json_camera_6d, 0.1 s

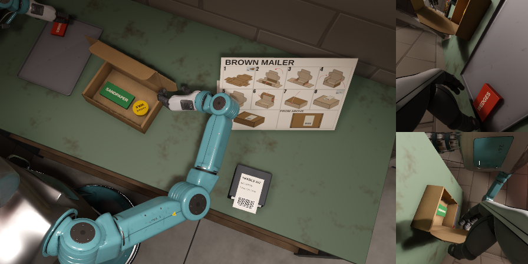R -76 -129 1262, -28 -51 81, -95 28 -15, 46, tips 15 16 124, 21 77 125, 4 77 125. L -528 -426 1464, 9 -15 98, -98 -21 6, 68, tips 15 -5 125, 22 -88 126, 4 -88 125. Base. Camera 2173, 0 -29 -96
{"right": {"position": [-0.076, -0.129, 1.262], "rotation": [0.149, 0.815, 0.560, -0.949, 0.278, -0.151], "gripper": 0.046, "thumb": [0.015, 0.016, 0.124], "index": [0.021, 0.077, 0.125], "middle": [0.004, 0.077, 0.125]}, "left": {"position": [-0.528, -0.426, 1.464], "rotation": [-0.199, 0.965, 0.168, -0.976, -0.211, 0.056], "gripper": 0.068, "thumb": [0.015, -0.005, 0.125], "index": [0.022, -0.088, 0.126], "middle": [0.004, -0.088, 0.125]}, "base": [0.000, 0.000, 0.000]}

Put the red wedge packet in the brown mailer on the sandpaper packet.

{"right": {"position": [-0.076, -0.129, 1.262], "rotation": [0.149, 0.815, 0.560, -0.949, 0.278, -0.151], "gripper": 0.046, "thumb": [0.015, 0.016, 0.124], "index": [0.021, 0.078, 0.125], "middle": [0.004, 0.077, 0.125]}, "left": {"position": [-0.529, -0.422, 1.469], "rotation": [-0.195, 0.966, 0.168, -0.977, -0.206, 0.054], "gripper": 0.067, "thumb": [0.015, -0.007, 0.124], "index": [0.021, -0.087, 0.126], "middle": [0.004, -0.087, 0.125]}, "base": [0.000, 0.000, 0.000]}
